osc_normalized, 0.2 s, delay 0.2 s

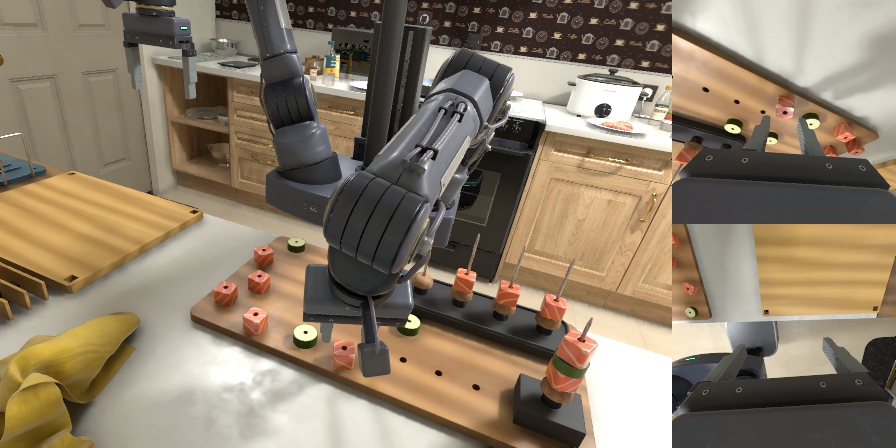R 331 -339 261, 0 0 -100, 0 -100 0, 110. L 593 137 64, -38 -14 -91, 36 -93 -1, 39. Base. Camera 976 228 421, -85 -26 -46, -34 94 9

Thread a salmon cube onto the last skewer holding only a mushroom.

[0.000, 0.000, 0.000, 0.000, 0.000, 0.000, -1.00, 0.000, 0.000, 0.005, -0.011, 0.006, 0.001, 0.29, 0.000, 0.000, 0.000]
